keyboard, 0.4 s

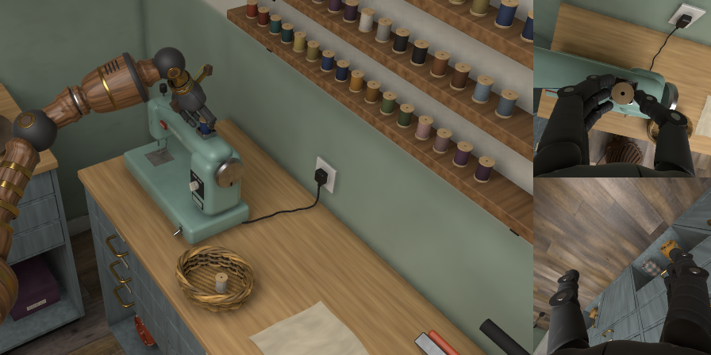R -14 1358 313, 0 100 0, 17 0 99, 126, tips 0 -75 145, 23 74 147, 0 74 147, -23 74 147. L -115 999 1419, 31 90 31, 71 0 -70, 33, tips 0 26 145, 23 -19 146, 0 -25 147, -23 -20 146. Camera 2202, 3 64 77, 100 -5 0

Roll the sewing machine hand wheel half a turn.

R> s3 L> d3 s2 z15 thumb 0 6 0 index 0 -9 1 middle 0 -5 0 ring 0 -8 1
